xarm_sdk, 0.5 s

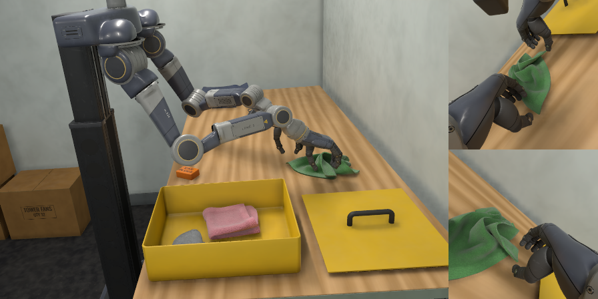R 660 -146 60, 17 1 -99, 98 8 17, 43, tips 15 18 124, 21 75 125, 4 76 125, -13 77 122, -28 78 109. L 567 9 54, 10 -4 -99, -93 36 -11, 35, tips 15 -23 124, 21 -73 125, 4 -74 125, -13 -75 122, -28 -78 109. Base. Camera 391 -1381 639, -4 93 -38, 100 1 -8
right.set_servo_cartesian([660.4, -146.4, 60.2, 170.4, 0.0, 94.5])
right.set_gripper_position(376)
right.move_thumb(15.3, 18.2, 124.1)
right.move_index(20.9, 75.4, 125.3)
right.move_middle(4.1, 76.0, 125.2)
right.move_ring(-12.5, 76.6, 122.0)
right.move_little(-27.7, 78.5, 109.5)
left.set_servo_cartesian([567.4, 9.1, 54.4, -173.6, 0.1, -111.3])
left.set_gripper_position(314)
left.move_thumb(15.3, -23.2, 123.7)
left.move_index(20.8, -73.2, 125.1)
left.move_middle(4.2, -74.1, 125.2)
left.move_ring(-12.6, -75.3, 121.8)
left.move_little(-27.9, -77.6, 109.2)
base.move(0.0, 0.0, 0.0)

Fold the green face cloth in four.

right.set_servo_cartesian([661.0, -142.6, 26.3, 169.5, 0.1, 93.0])
right.set_gripper_position(375)
right.move_thumb(15.4, 18.0, 124.1)
right.move_index(20.9, 75.2, 125.2)
right.move_middle(4.1, 75.1, 125.2)
right.move_ring(-12.6, 77.1, 121.9)
right.move_little(-27.7, 78.3, 109.5)
left.set_servo_cartesian([564.3, -5.3, 16.8, -172.8, -0.1, -111.9])
left.set_gripper_position(352)
left.move_thumb(15.3, -19.3, 124.0)
left.move_index(20.8, -73.9, 125.1)
left.move_middle(4.2, -73.4, 125.2)
left.move_ring(-12.7, -74.8, 121.8)
base.move(-0.1, -0.1, 0.0)
